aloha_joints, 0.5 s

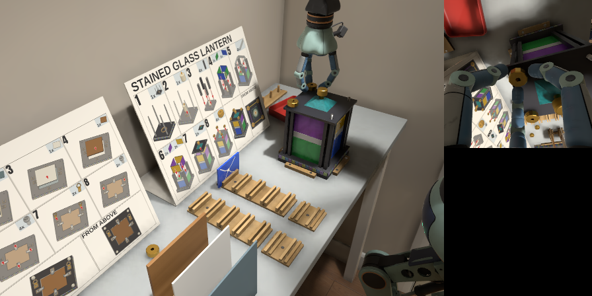R joints 16 6 116 4 49 -143, 372 -108 961, 0 0 -100, -56 83 0, 33, tips 0 -24 147, 21 12 146, -21 12 147. Torso joints 216. Base. Camera 158 774 1396, 39 -71 -58, -89 -46 -3
[0.281, 0.099, 2.018, 0.064, 0.854, -2.488, 0.23, 0.000, -0.024, 0.147, 0.021, 0.012, 0.146, -0.021, 0.012, 0.147, 0.216, 0.000, 0.000, 0.000]

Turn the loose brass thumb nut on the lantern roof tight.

[0.282, 0.099, 2.018, 0.066, 0.855, -2.913, 0.06, 0.000, -0.019, 0.146, 0.015, 0.008, 0.146, -0.016, 0.009, 0.146, 0.216, 0.000, 0.000, 0.000]
